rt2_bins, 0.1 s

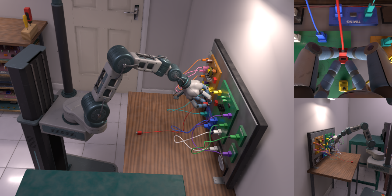R 727 150 264, 76 15 -63, 31 78 55, 24, tips 0 -23 155, 22 0 155, 0 20 157, -20 0 157. Base. Camera 528 -918 1068, -9 78 -62, 98 18 9

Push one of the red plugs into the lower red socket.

0 133 128 129 128 126 128 241 128 128 128 128 128 128 128 128 128 128 128 128 128 128 128
